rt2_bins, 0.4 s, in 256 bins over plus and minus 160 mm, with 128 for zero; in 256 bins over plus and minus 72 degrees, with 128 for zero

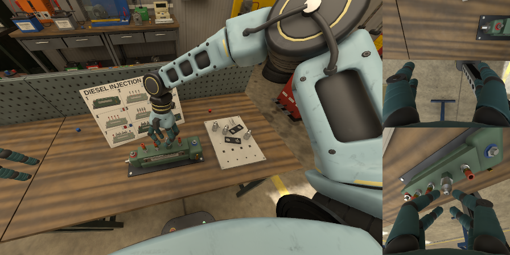R 410 29 181, -22 12 -97, -49 -87 0, 21, tips 18 -18 131, 19 19 131, -19 14 130, -19 -14 130. L 315 399 306, 0 0 -100, 0 -100 0, 112, tips 19 66 131, 19 -66 131, -19 -66 131, -19 66 131. Base. Head -13 52. Camera 126 -13 596, 61 -14 -78, -22 -98 0

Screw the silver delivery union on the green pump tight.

0 127 119 128 128 128 192 218 128 131 128 128 124 128 128 126 128 128 130 128 128 128 128 128 128 128 0 128 128 128 128 128 128 128 128 128 128 128 128 128 128 128 128 128
